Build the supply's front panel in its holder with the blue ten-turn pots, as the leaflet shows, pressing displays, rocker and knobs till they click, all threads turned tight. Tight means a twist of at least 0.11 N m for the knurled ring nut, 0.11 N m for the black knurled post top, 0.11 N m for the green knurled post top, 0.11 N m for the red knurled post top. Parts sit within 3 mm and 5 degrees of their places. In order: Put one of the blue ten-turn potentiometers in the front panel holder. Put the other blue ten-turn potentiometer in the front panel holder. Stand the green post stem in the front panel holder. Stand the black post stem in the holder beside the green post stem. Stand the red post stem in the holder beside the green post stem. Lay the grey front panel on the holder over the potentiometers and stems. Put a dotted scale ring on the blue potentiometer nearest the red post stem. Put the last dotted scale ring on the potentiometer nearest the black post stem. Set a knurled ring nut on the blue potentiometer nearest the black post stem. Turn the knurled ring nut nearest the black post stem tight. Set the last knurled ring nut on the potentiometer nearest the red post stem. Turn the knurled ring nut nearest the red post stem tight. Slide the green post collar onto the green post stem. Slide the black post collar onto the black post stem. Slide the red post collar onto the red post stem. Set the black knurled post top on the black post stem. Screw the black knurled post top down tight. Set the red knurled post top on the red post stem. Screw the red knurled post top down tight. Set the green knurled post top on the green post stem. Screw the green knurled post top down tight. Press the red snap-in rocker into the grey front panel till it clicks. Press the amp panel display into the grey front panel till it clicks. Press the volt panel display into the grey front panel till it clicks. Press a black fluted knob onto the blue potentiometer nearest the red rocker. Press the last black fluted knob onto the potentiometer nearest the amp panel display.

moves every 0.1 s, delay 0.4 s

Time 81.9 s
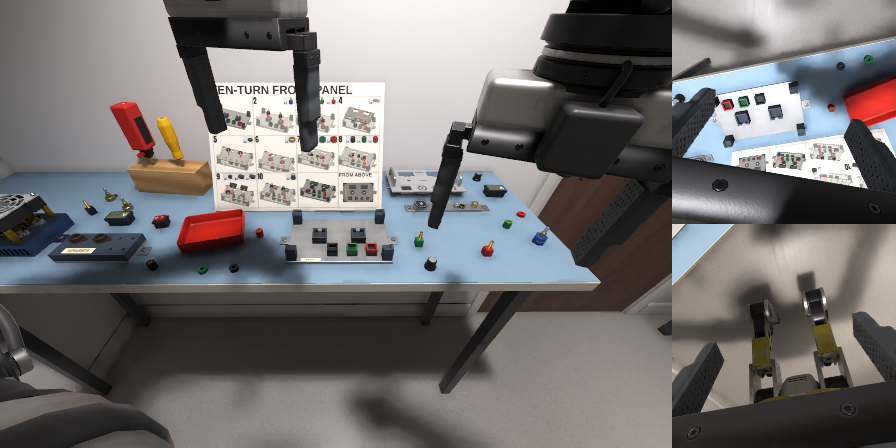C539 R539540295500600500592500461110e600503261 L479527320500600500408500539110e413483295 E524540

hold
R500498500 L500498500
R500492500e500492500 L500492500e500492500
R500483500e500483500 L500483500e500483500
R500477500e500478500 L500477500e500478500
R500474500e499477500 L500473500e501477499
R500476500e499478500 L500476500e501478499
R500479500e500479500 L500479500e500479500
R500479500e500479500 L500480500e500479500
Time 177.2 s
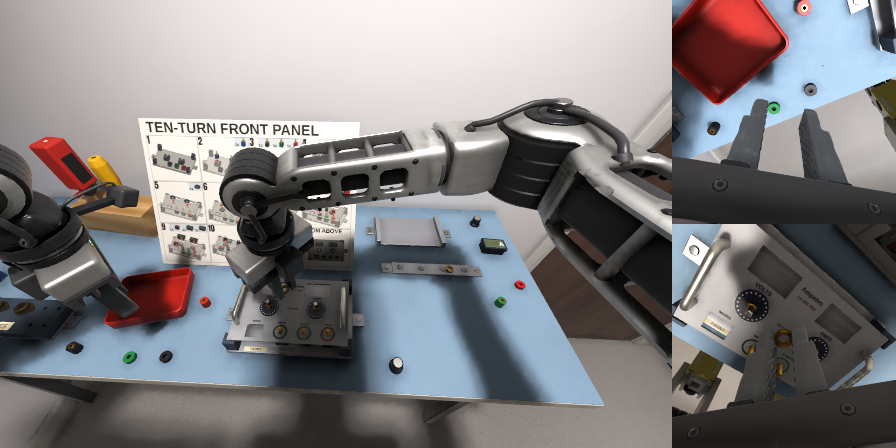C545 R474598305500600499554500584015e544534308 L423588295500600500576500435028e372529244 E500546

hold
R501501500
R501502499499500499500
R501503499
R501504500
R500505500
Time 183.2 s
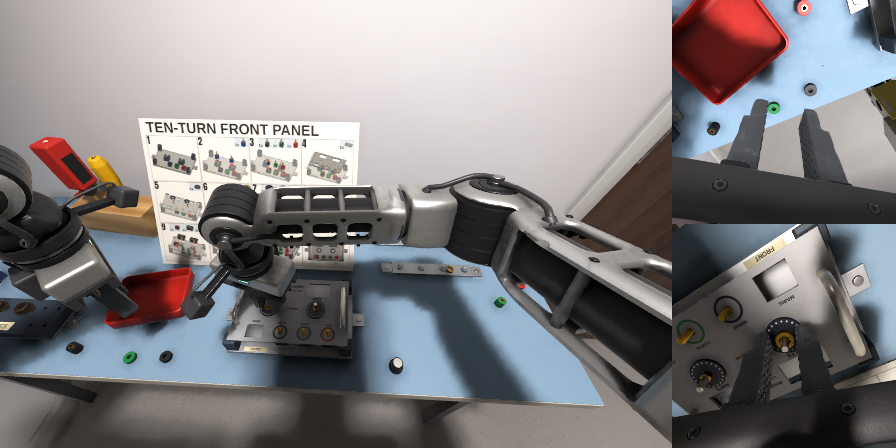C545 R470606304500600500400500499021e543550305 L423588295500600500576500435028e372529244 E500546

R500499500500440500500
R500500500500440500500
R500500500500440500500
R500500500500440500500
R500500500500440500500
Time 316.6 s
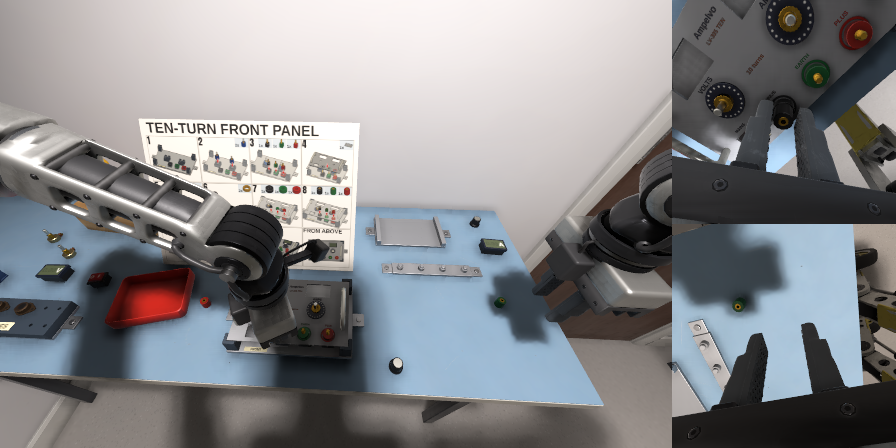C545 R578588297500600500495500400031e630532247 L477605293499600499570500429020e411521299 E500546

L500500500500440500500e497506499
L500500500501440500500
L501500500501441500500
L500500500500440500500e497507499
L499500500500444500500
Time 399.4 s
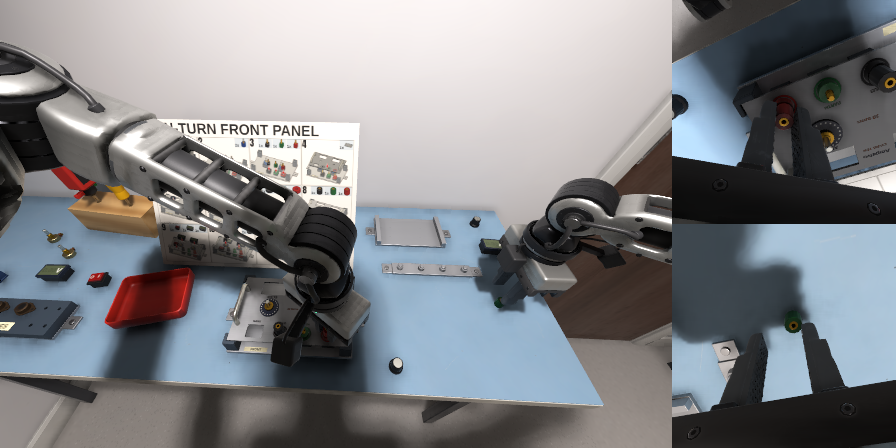C545 R579610314500600500498500400031e626540261 L497605292500600500431500573014e432521306 E500546

L500501500500535500510
L500501500500517500504
L500500500500492500500e504497499
L500500500500466500500
L500500500500450500500
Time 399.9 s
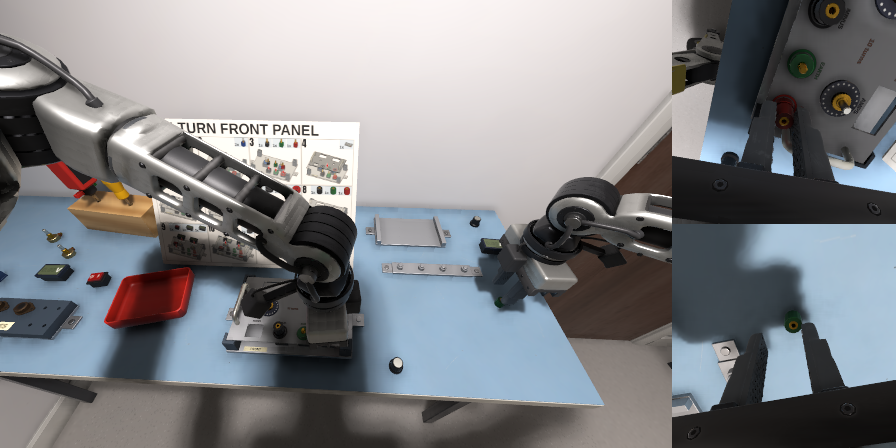C545 R579610314500600500498500400031e626540261 L497605292501600500502500600025e432520306 E500546

L500500500500445500500
L500500500500445500500
L500500500500445500500
L500500500500444500500
L500500500500444500500e501500500
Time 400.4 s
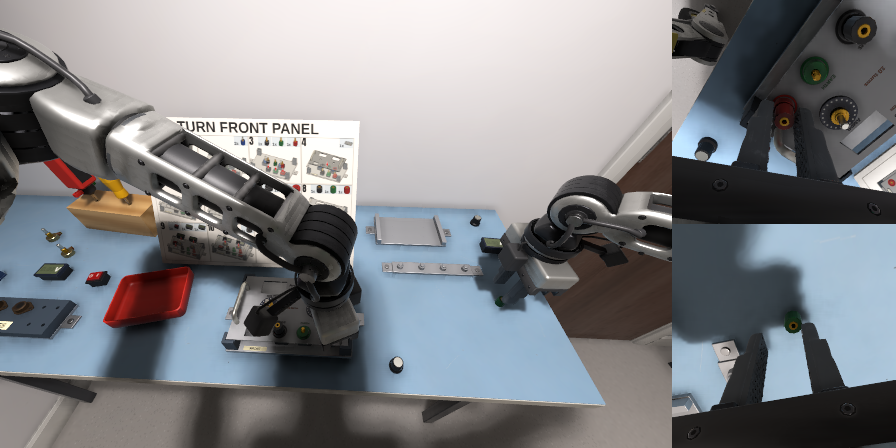C545 R579609314500600500498500400031e626540261 L497604292500600500445500584019e432519306 E500546

L500500500500445500500
L500500500500445500500
L500500500500444500500
L500500501500444500500
L500500500500457500500
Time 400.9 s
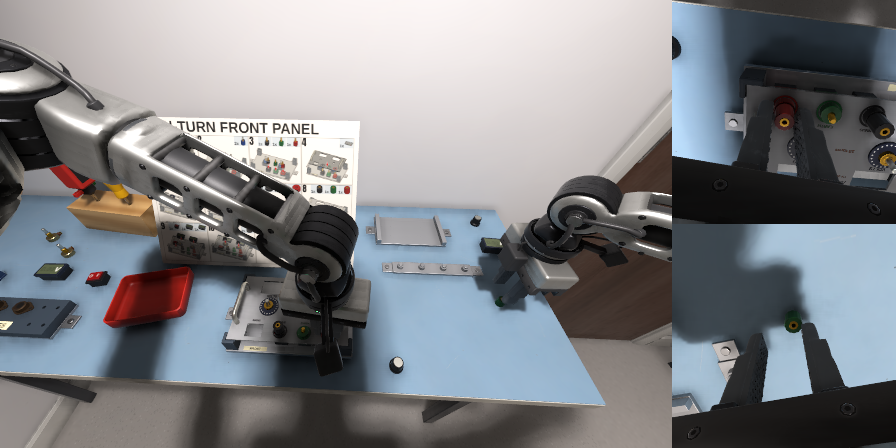C545 R579609314500600500498500400031e626540261 L497604292500600500401500485019e432521306 E500546

L500500500500479500500
hold
hold
hold
L500500500500501500487
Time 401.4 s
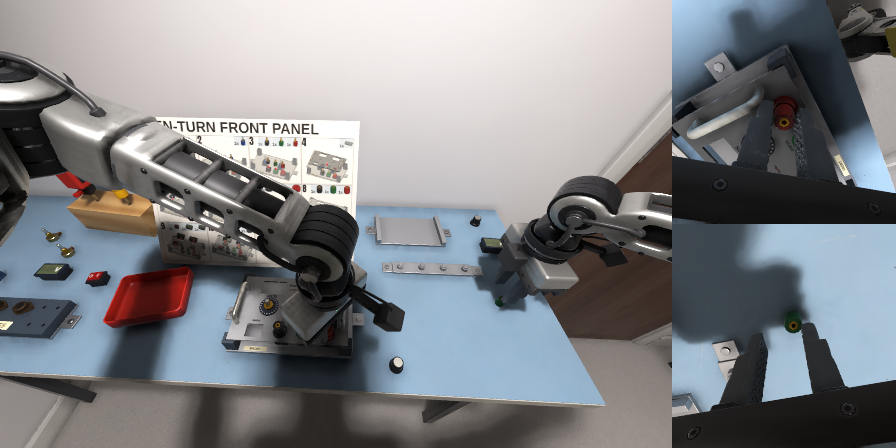C545 R579609314500600500498500400031e626540261 L497604292500600500435500424019e431523306 E500546

hold
hold
hold
L500500500500503500500
L500500500500523500500
L500500500500544500500e502494500
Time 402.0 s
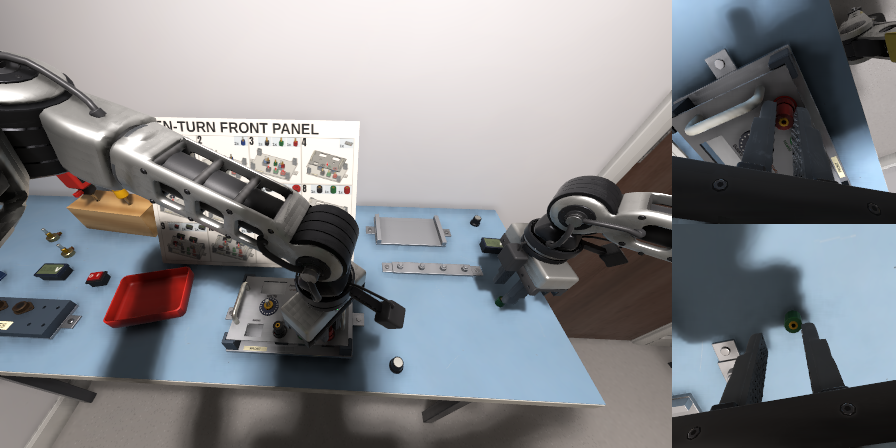C545 R579609314500600500498500400031e626540261 L497604292500600500434500425014e431523306 E500546

L500500500500553500500
L500500500500489500500
hold
hold
hold
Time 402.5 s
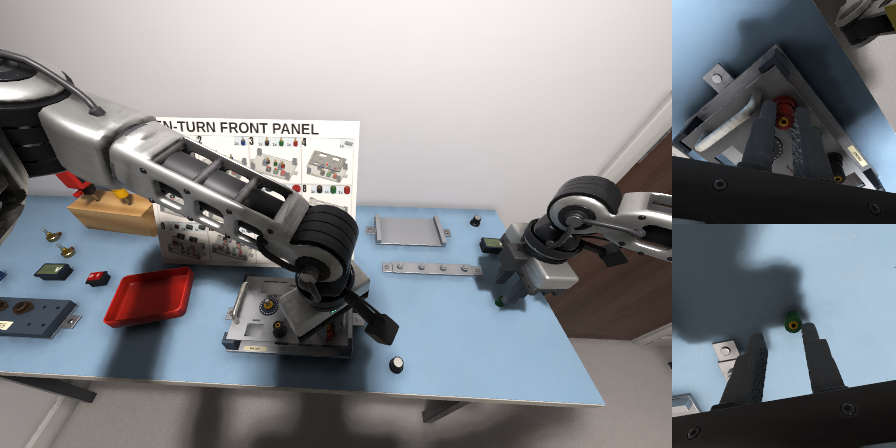C545 R579610314500600501498501400031e626540261 L497604292500600500405500468015e432522306 E500546

hold
L500500500500523500500
L500500500500546500500
L500500500500556500500
L500500500500557500500
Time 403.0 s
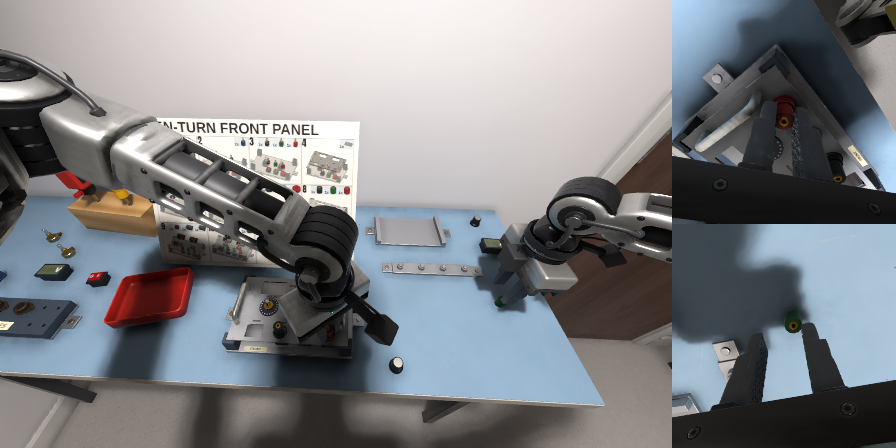C545 R579610314500600500498500400031e626540261 L497604292500600500419500441014e431523306 E500546

L500500500500556500500
L500500500500552501500
L500500499500534501500
hold
L500500500
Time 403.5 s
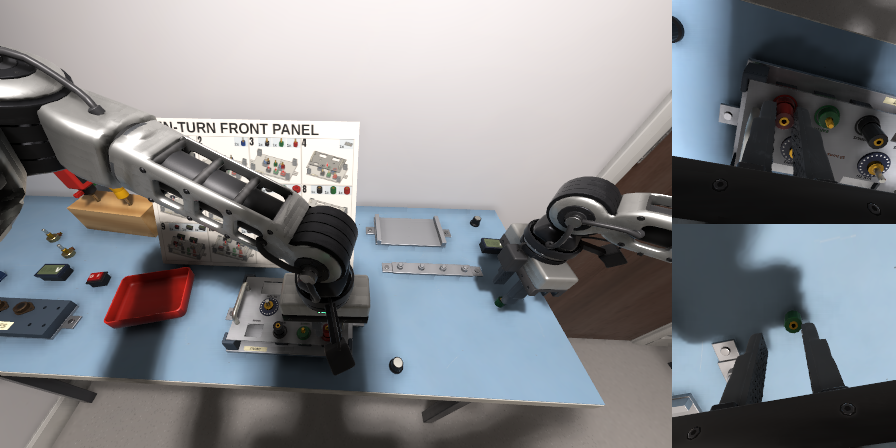C545 R579610314500600500498500400031e626540261 L497604292500600500405500532015e431522306 E500546

hold
L500500500500500500510
L500500500500500500504
hold
hold
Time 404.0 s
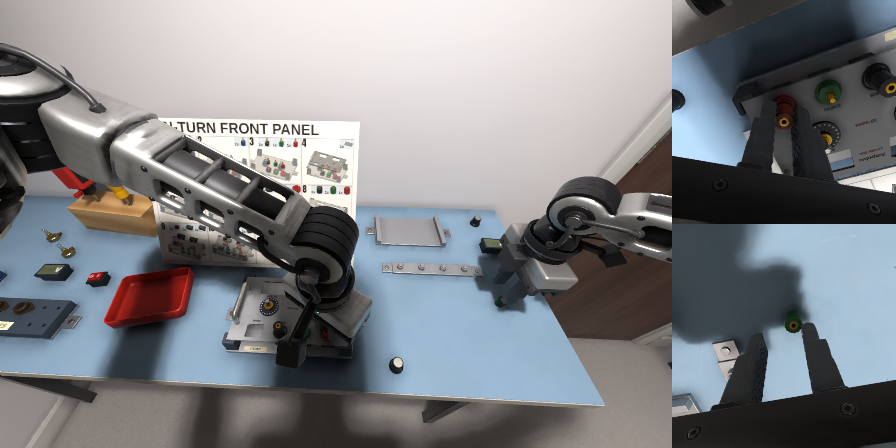C545 R579610314500600500498500400031e626540261 L497604292500600500419500558015e432521306 E500546

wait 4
L500500500500500500488
hold
hold
hold
L500500500500510500500
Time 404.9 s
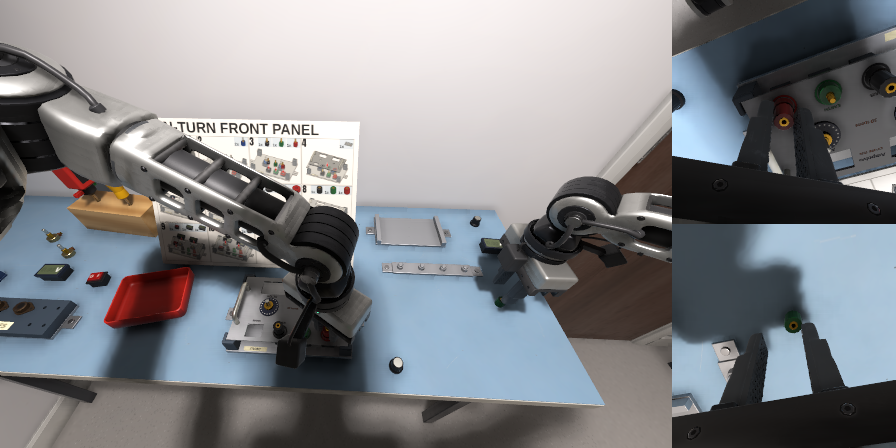C545 R579610314500600500498500400031e626540261 L497604292500600500419500558015e432522306 E500546

L500500500500528500500
L500499500499541500500e502495499
L500499500499545500500
L500499500500546500500
L500499500500546500500
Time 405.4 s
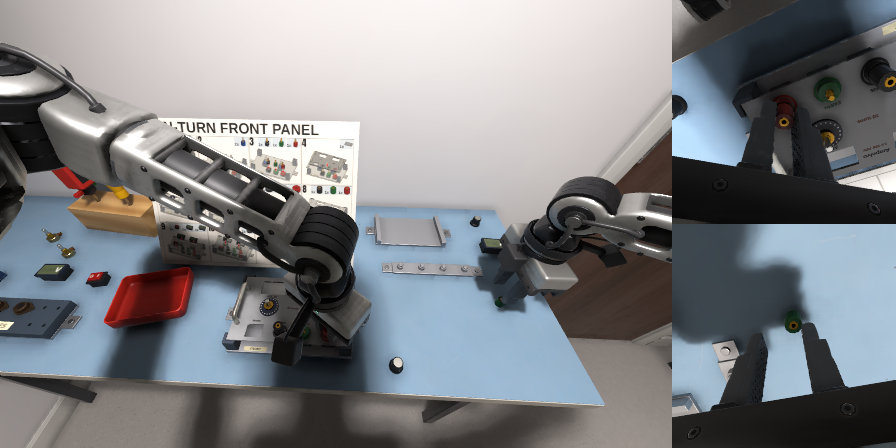C545 R579610314500600500498500400031e626540261 L497604292500600500437500578014e432521306 E500546

L500499500500535500510
L501499500500517500504
L501500500500492499500
L500500500500466500500e501499500
L499500500500450500500
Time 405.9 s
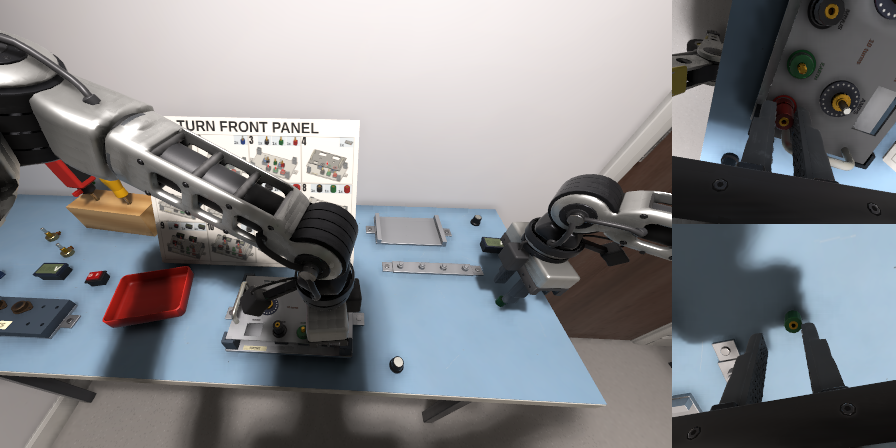C545 R579609314500600500498500400031e626540260 L497603292500600499502501600014e432519306 E500546

L500500500500445500500
L500501500500445500500
L500500500500444500500
L500500500500444500500e500501500
L500500500500445500500
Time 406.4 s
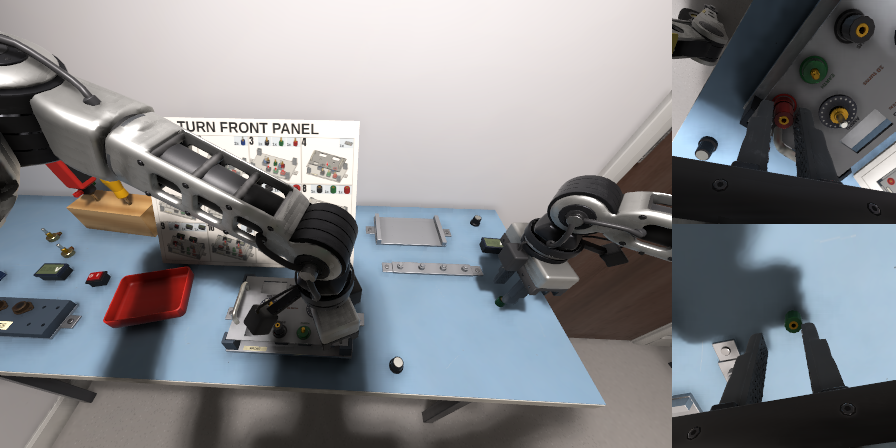C545 R579609314500600500498500400031e626540261 L497604292500600500437500578019e432520306 E500546

L500500500500445500500
L500500500500445500500
L500500500500444500500
L500500500500444500500e500501500
L500500500500457500500
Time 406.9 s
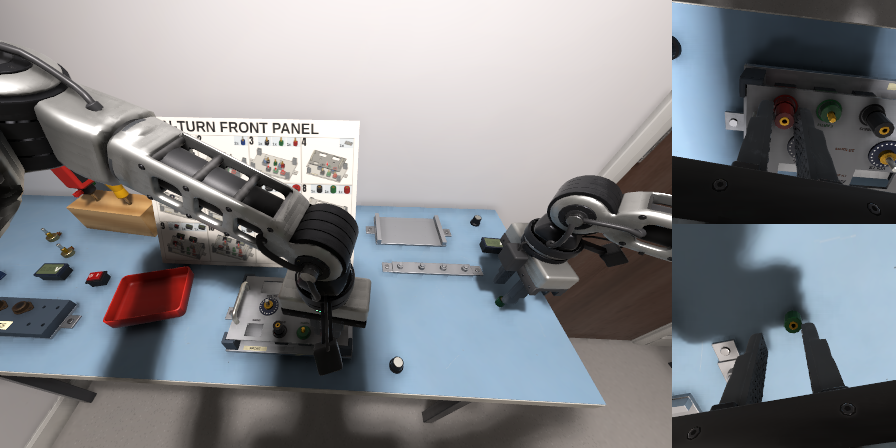C545 R579609314500600500498500400031e626540261 L497604292500600500400500495019e431522306 E500546

L500500500500480500500
L500500500500495500500
hold
hold
L500500500500500500487
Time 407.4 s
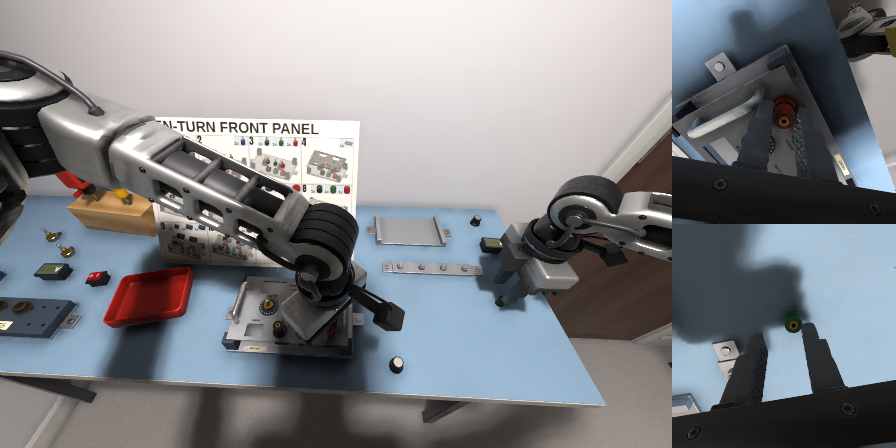C545 R579609314500600500498500400031e626540261 L497604292500600500434500425019e431523306 E500546

hold
hold
hold
L500500500500513500500
L500500500500535500500
L500500500500550500500
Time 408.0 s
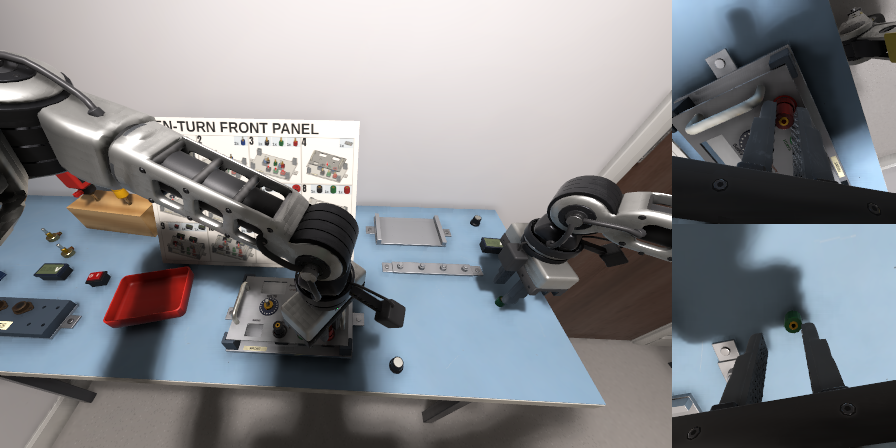C545 R579609314500600500498500400031e626540261 L497604292500600500435500424014e431523306 E500546

L500500500500500500500
hold
hold
hold
hold
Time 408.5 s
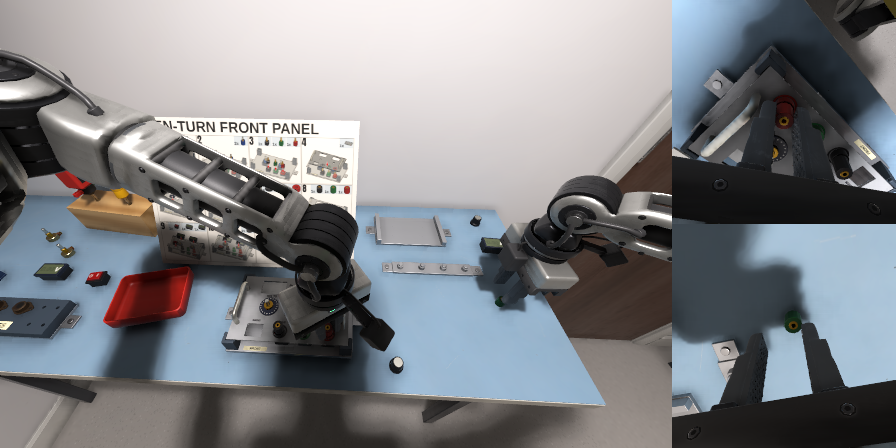C545 R579609314500600500498500400031e626540261 L497604292500600500414500450015e431523306 E500546

L500500500500503500500
L500500500500517500500
L500500500500534500500
L500500500500542500500e501495500
L500500500500543500500
L500500500500542500500
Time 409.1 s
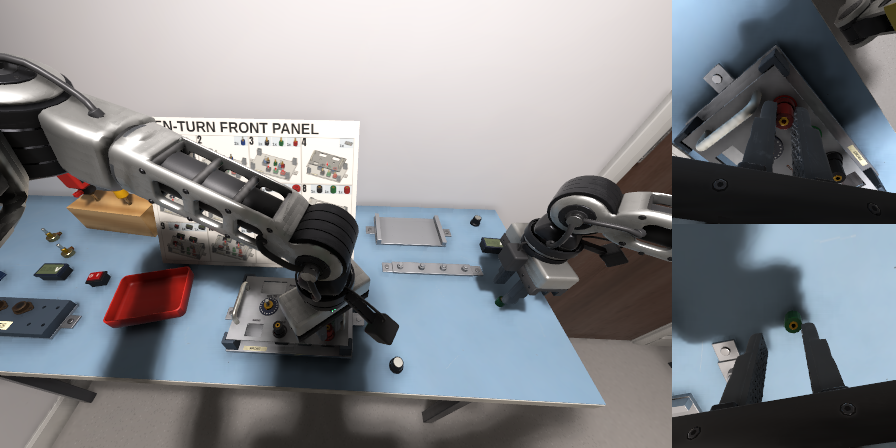C545 R579609314500600500498500400031e626540261 L497604292500600500417500445014e431523306 E500546

L500500500500542500500
L500500500500542500500
L500500500500540500500
L500500500500526501500
hold
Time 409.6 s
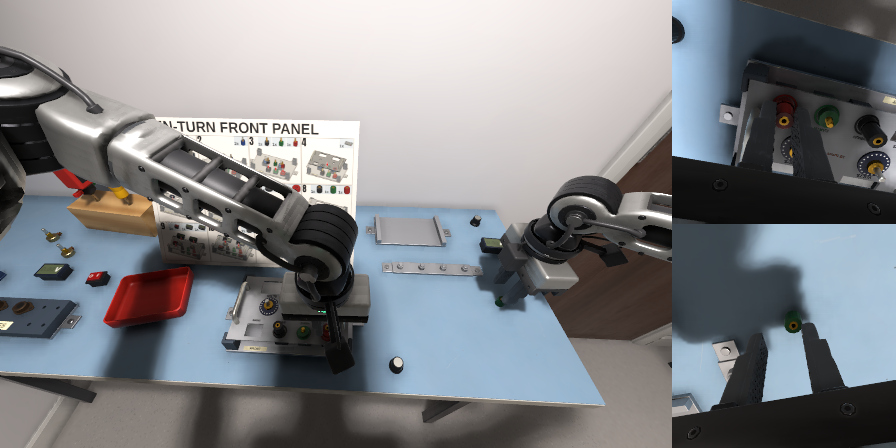C545 R579609314500600500498500400031e626540261 L497604292500600500401500517014e431522306 E500546

hold
hold
L500500500500500500510
L500500500500500500504
hold
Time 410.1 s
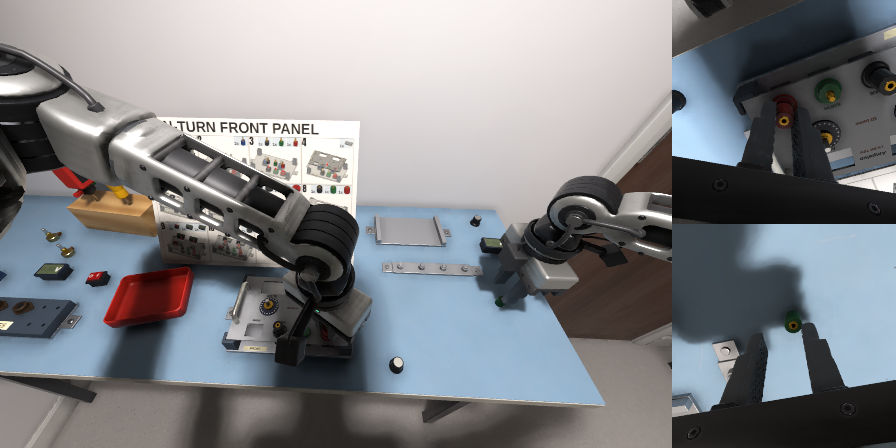C545 R579609314500600500498500400031e626540261 L497604292500600500419500559015e432521306 E500546

hold
hold
hold
hold
hold
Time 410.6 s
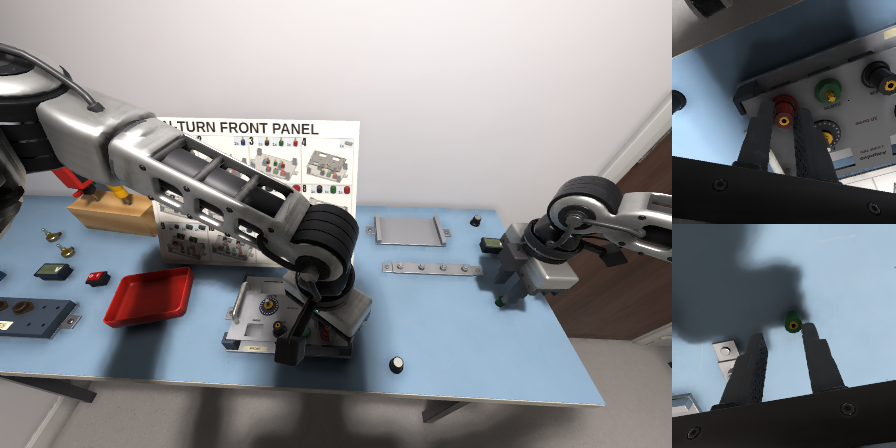C545 R579609314500600500498500400031e626540261 L497604292500600500419500559018e432522306 E500546

L500500500500500500488
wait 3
L500500500500510500500
L500500500500527500500e500496500
L500501500500540500500
L500501500500544500500
L500501500500545500500
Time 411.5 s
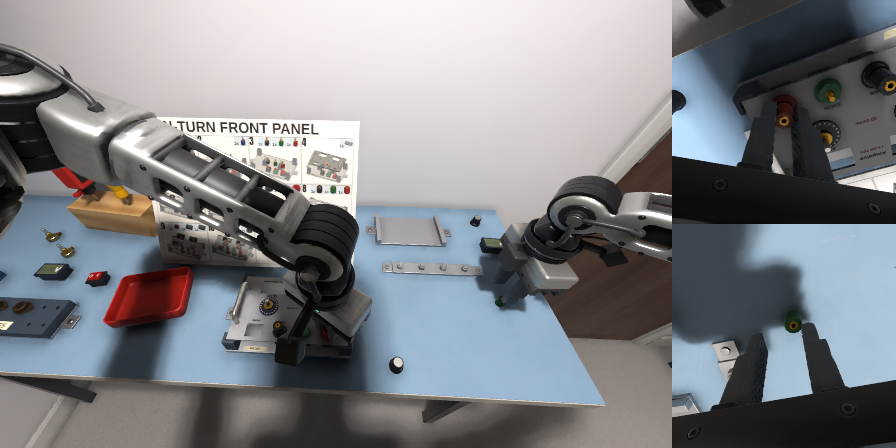C545 R579609314500600500498500400031e626540261 L497604292500600500423500564015e432521306 E500546

L500501500500545500500
L500501500500534500510
L500500500500517500504
L500500500500492500500
L500500500500466500500e500500500
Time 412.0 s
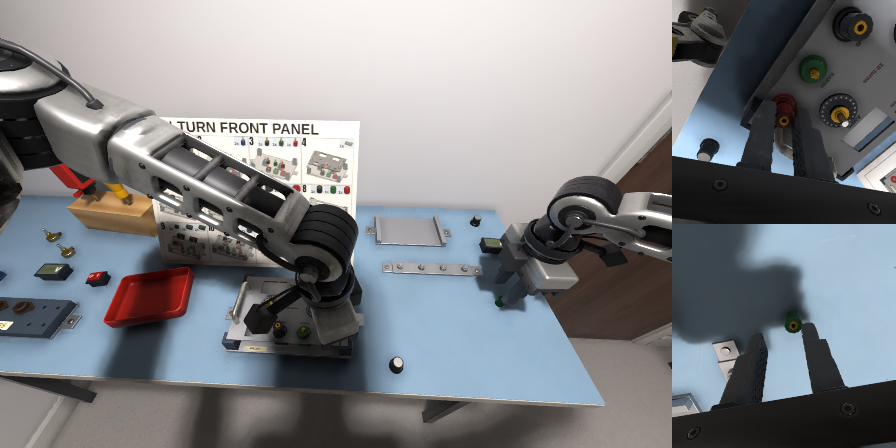C545 R579609314500600500498500400031e626540261 L497604292500600500482500598015e432521306 E500546

L500500500500449500500
L500500500500444500500
L500500500500444500500e500501500
L500500500500445500500
L500500500500445500500
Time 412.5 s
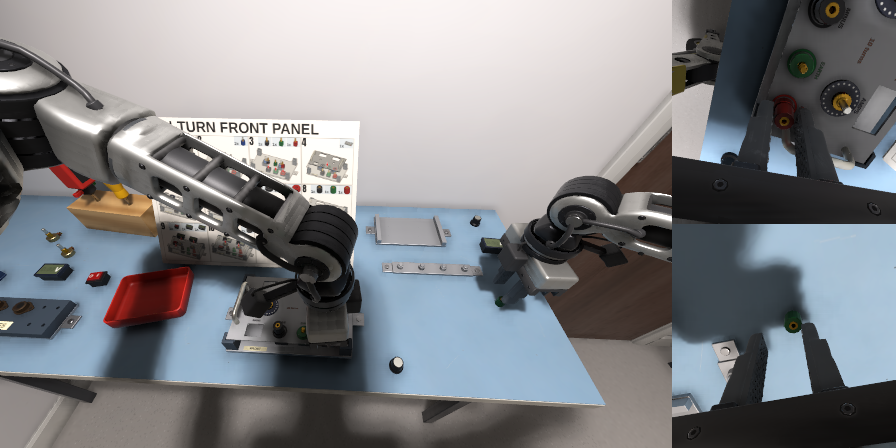C545 R579609314500600500498500400031e626540261 L497604292500600500462500593019e432521306 E500546

L500500500500444500500
L500500500500444500500
L500500500500444499500e497501500
L500500500500444499500
L500500500500444500500
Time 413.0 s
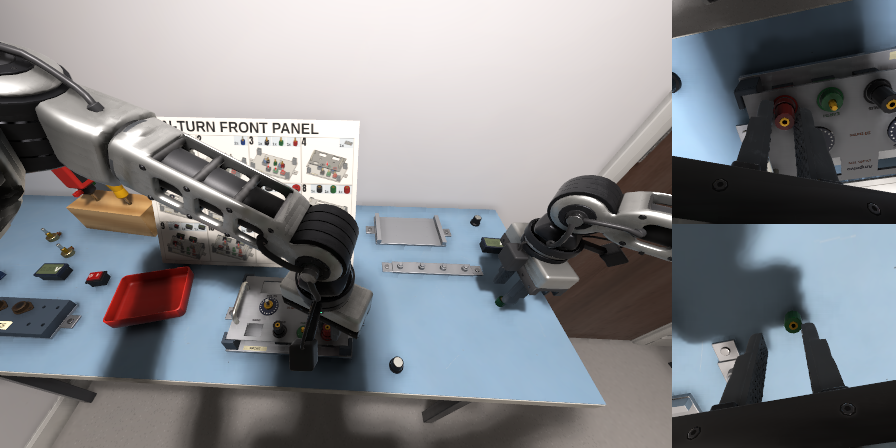C545 R579609314500600500498500400031e626540261 L497604292500600500401500514019e431522306 E500546

L500500500500457500500
L500500500500479500500
hold
hold
L500500500500500500487
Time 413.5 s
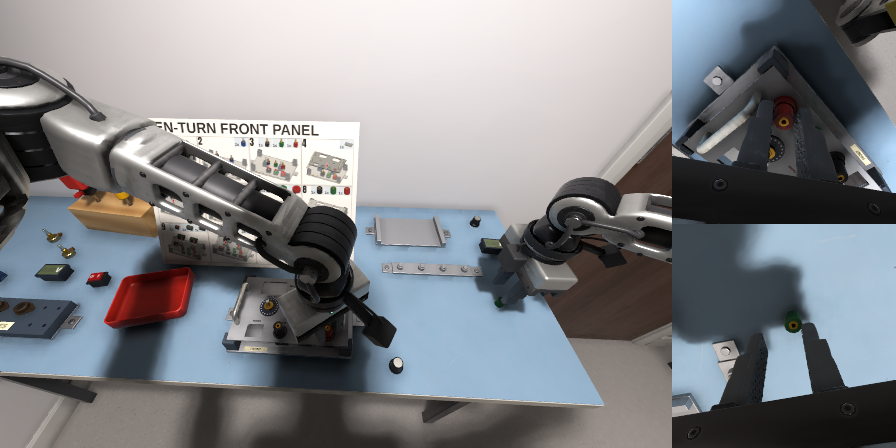C545 R579610314500600500498500400031e626540261 L497604292500600500429500429019e430525306 E500546

hold
hold
hold
L500500500500504500500
L500500500500520500500
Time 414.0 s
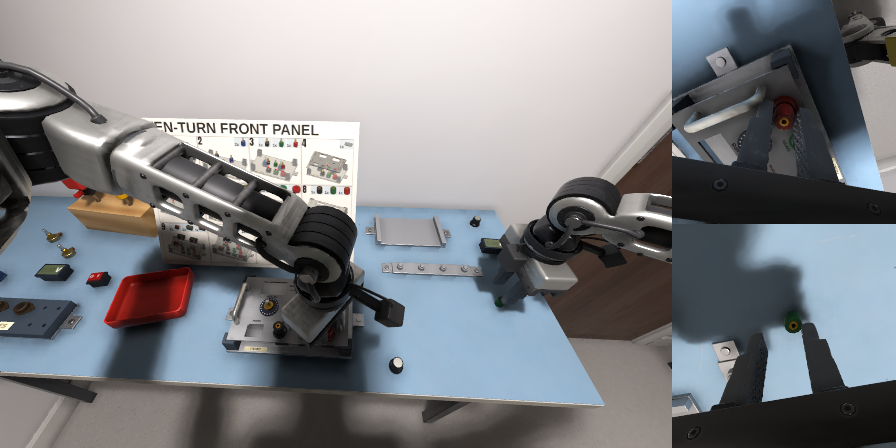C545 R579610314500600500498500400031e626540261 L497604292500600500437500422014e430525306 E500546

L500500500500538500500
L500500500500546500500
L500500500500546500500e502493500
L500500500500482500500
hold
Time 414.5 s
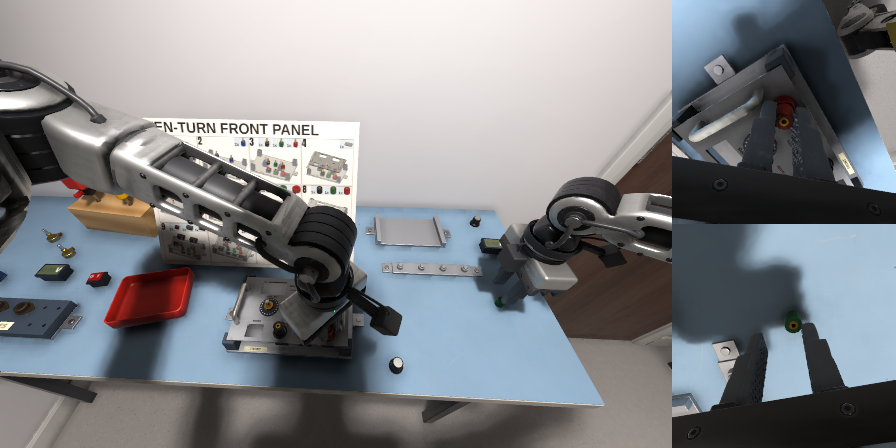C545 R579610314500600500498500400031e626540261 L497604292500600500418500443014e430524306 E500546

hold
hold
hold
hold
L500500500500523500500
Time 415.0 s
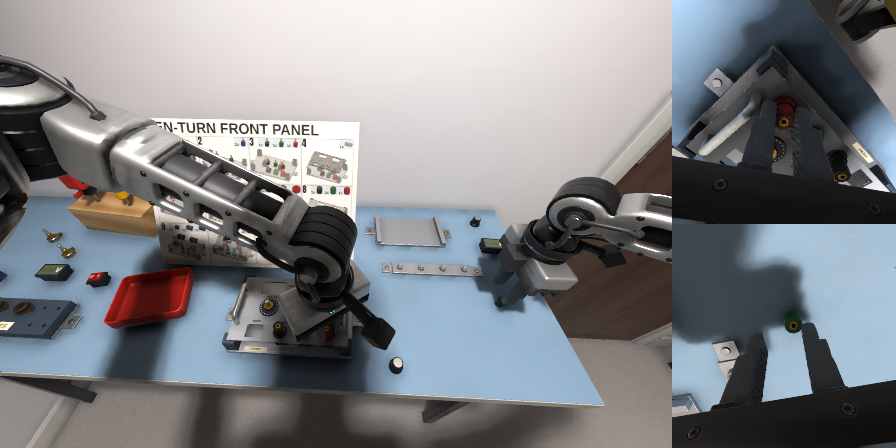C545 R579610314500600500498500400031e626540261 L497604292500600500417500444014e431524306 E500546

L500500500500545500500
L500500500500554500500
L500500500500554500500
L500500500500554500500
L500500500500551500500
L500500500500533500500
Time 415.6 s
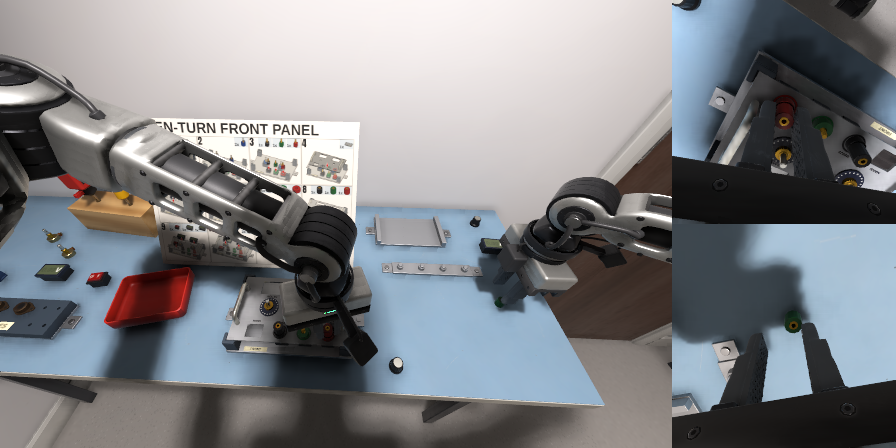C545 R579610314500600500498500400031e626540261 L497604292500600500400500504015e431523306 E500546

hold
hold
hold
L500500500500500500510
L500500500500500500504
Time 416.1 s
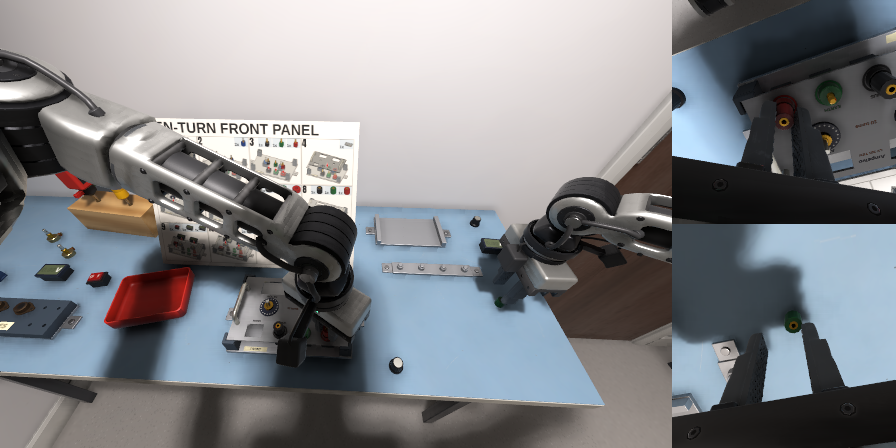C545 R579610314500600500498500400031e626540261 L497604292500600499419501558015e431523306 E500546

hold
hold
hold
hold
hold
hold
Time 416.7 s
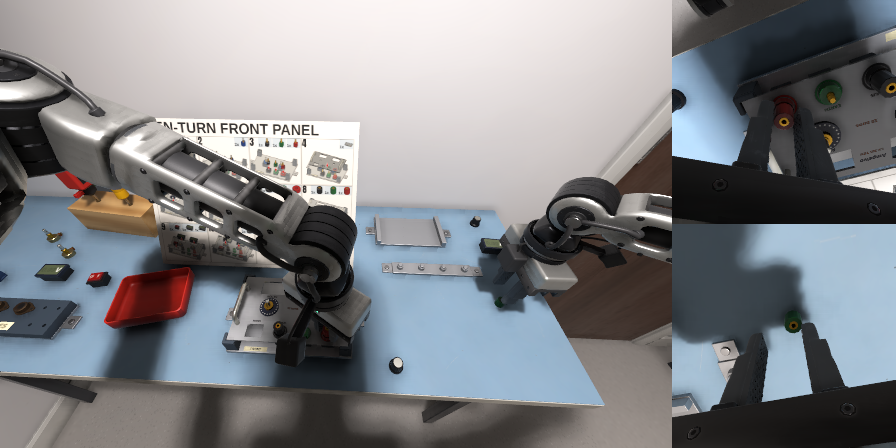C545 R579610314500600500498500400031e626540261 L497604292500600499419501558019e431523306 E500546

L500500500500500500488
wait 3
L500500500500510500500
L500499500500528500500
L500499500500540500500
L500499500500544500500e501494500
L500499500501545500500
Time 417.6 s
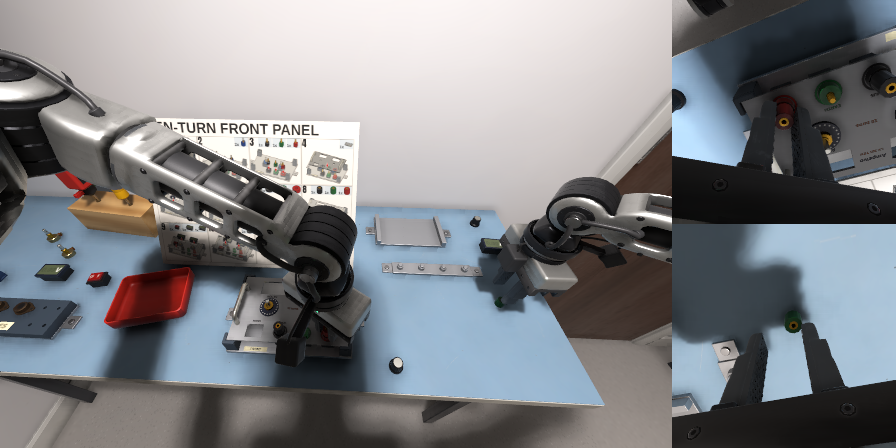C545 R579610314500600500498500400031e626540261 L497604292500600499420501560015e431523306 E500546

L500499500501545500500
L500499500500535500510
L500500500500517500504
L500500500501492500500
L500500500500466500500
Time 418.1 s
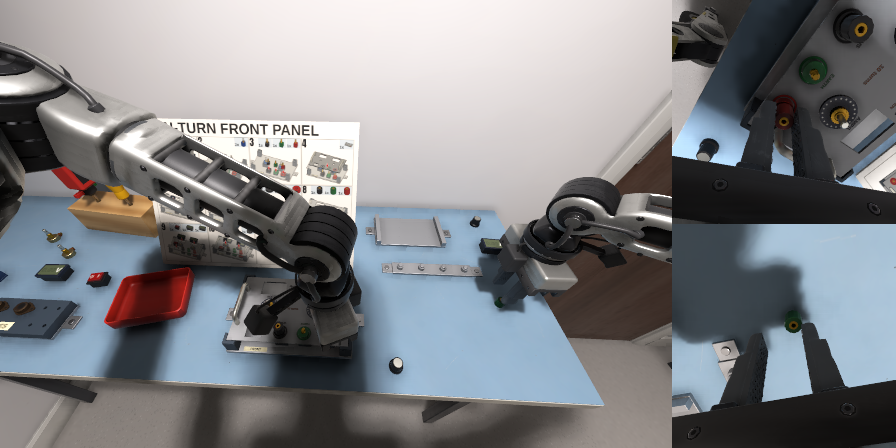C545 R579610314500600500498500400031e626540261 L497605292500600500490500599015e432521306 E500546

L500500500500450500500e500501500
L500500500500445500500
L500500500500444500500
L500500500500444499500
L500500500500445499500
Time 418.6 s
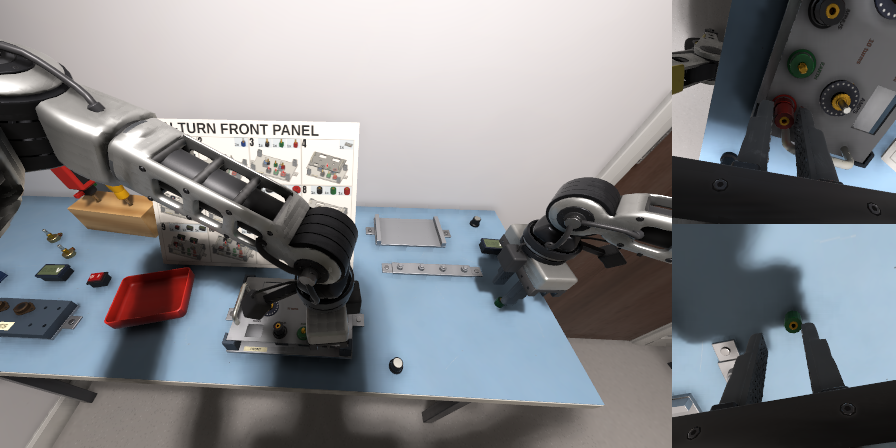C545 R579610314500600500498500400031e626540261 L497604292500600500462500593019e432521306 E500546

L500500500500445500500e501502500
L500500500500444500500
L500500500500444500500
L500500500500444499500
L500500500500444499500
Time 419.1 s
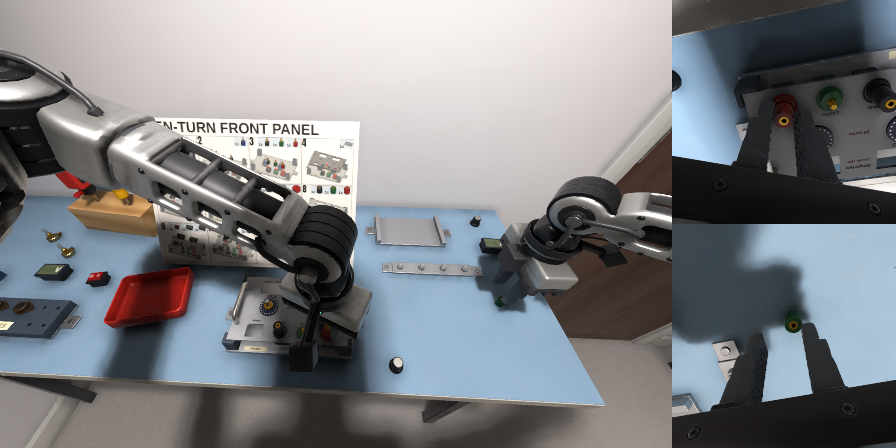C545 R579610314500600500498500400031e626540261 L497604292500600500401500514019e431523306 E500546

L500500500500457500500
L500500500500479500500e502499500
hold
hold
hold
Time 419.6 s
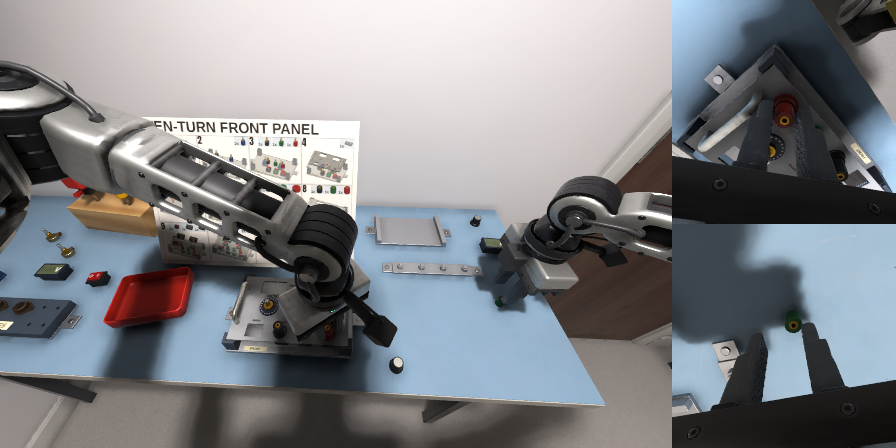C545 R579609314500600500498500400031e626540261 L497604292500600500429500430019e430525306 E500546

L500500500500501500487
hold
L500500500500500500500
hold
L500500500500503500500
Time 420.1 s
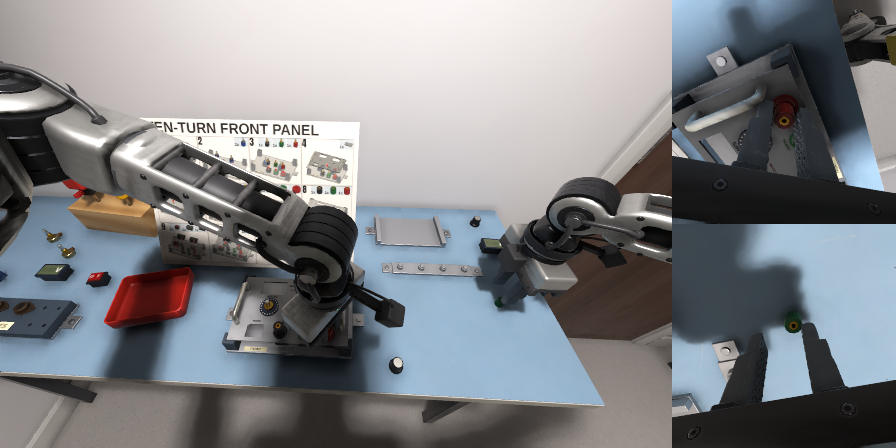C545 R579610314500600500498500400031e626540261 L497604292500600500437500423016e430525306 E500546

L500500500500510500500
L500500500500515500500
L500500500500516500500
L500500500500516500500
L500500500500516500500
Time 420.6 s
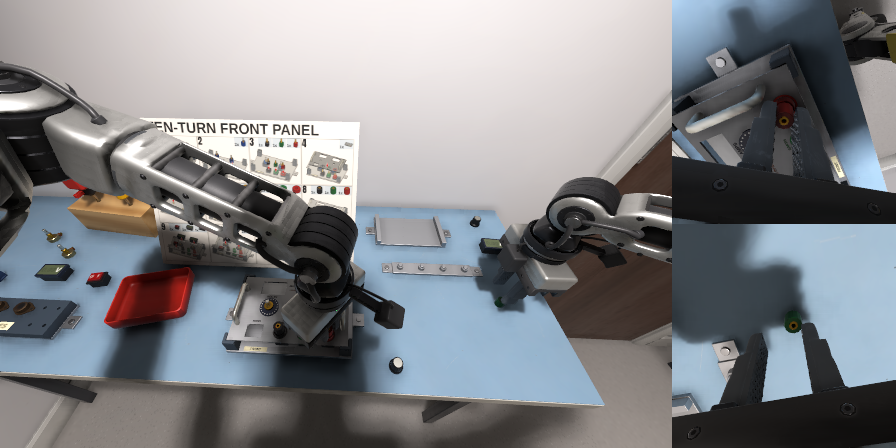C545 R579610314500600500498500400031e626540261 L497604292500600500429500429014e430525306 E500546

L500500500500496500500
hold
hold
hold
hold
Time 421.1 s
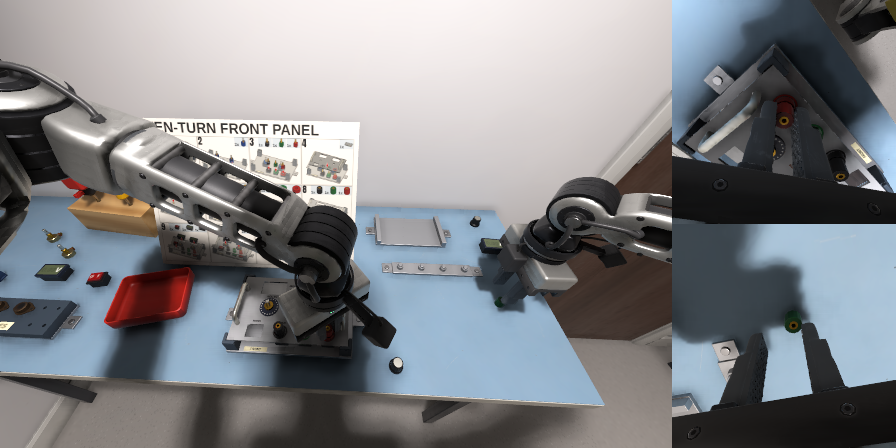C545 R579610314500600500498500400031e626540261 L497604292500600500419500441014e430525306 E500546

L500500500500517500500
L500500500500535500500
L500500500500543500500
L500500500500544500500
L500500500500544500500
L500501500500543501500e504495500
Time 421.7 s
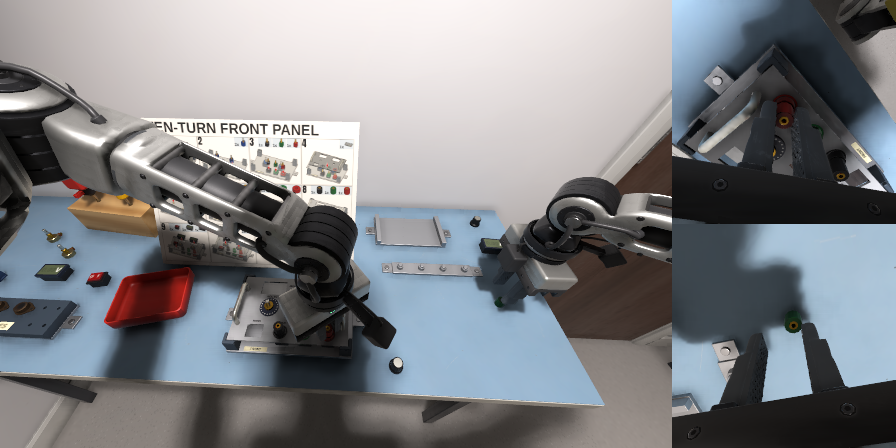C545 R579610314500600500498500400031e626540261 L497604292500600500406500466015e430525306 E500546

L500501500500542501500
L500501500500540500500
L500501500500526500500
L499500500500510500500
hold
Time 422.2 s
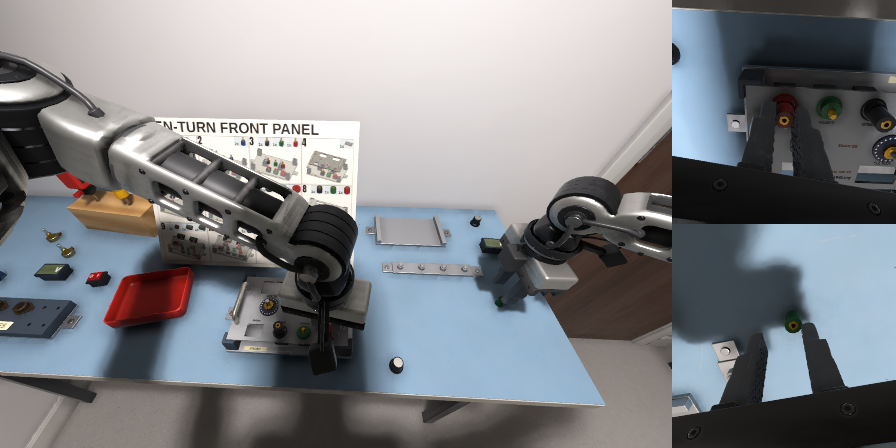C545 R579609314500600500498500400031e626540261 L497604293500600500407500537015e431522306 E500546

hold
L500500500500500500510
L500500500500500500504
hold
hold
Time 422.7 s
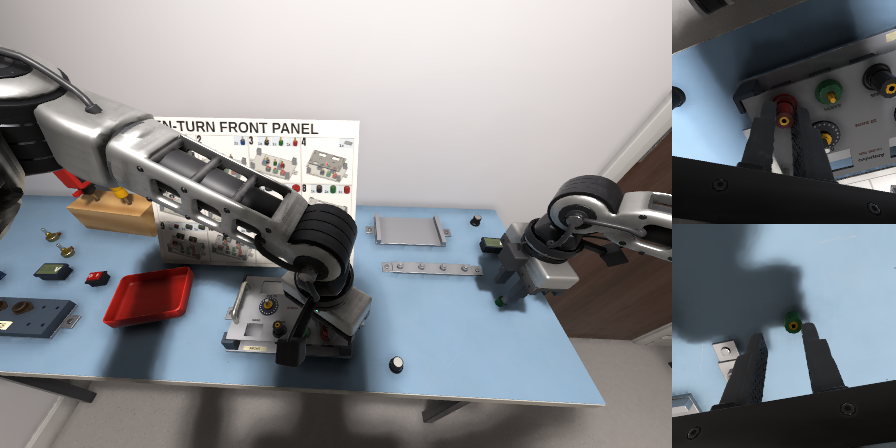C545 R579609314500600500498500400031e626540261 L497604292500600500418500557015e431522306 E500546

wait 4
L500500500500500500488
hold
hold
hold
L500500500500510500500
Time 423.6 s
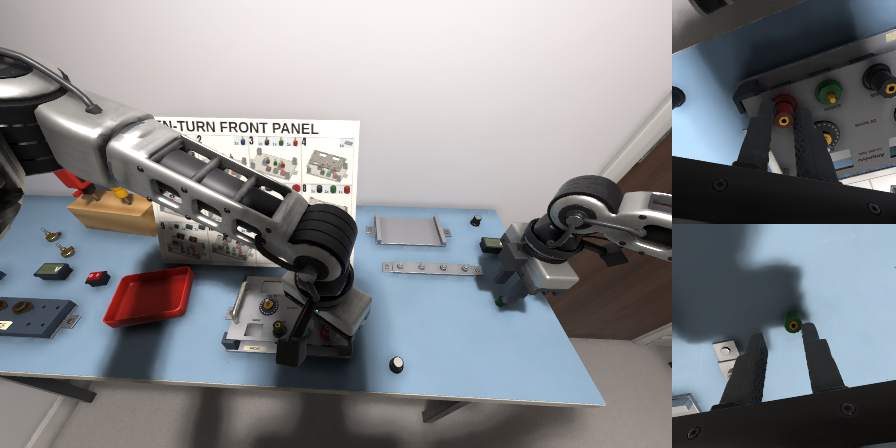C545 R579609314500600500498500400031e626540261 L497604292500600500418500557017e431522306 E500546

L500500500500528500500
L500500500500541501500e504495500
L499501500500545501500
L500501500500546500500
L499500500500546500500
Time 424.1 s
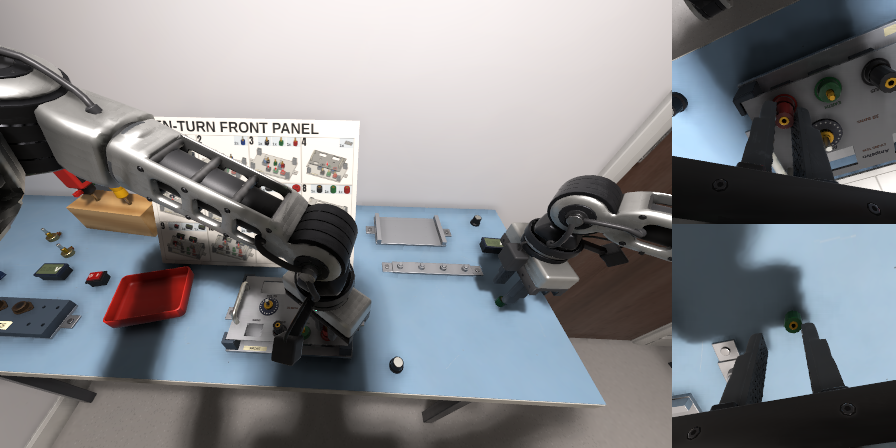C545 R579609314500600500498500400031e626540261 L497604292501600500430500572014e431522306 E500546

L499500500500536500510
L500500500500518501504e502496501
L500500500500492501500
L501501500500466500500
L500501500501450500500
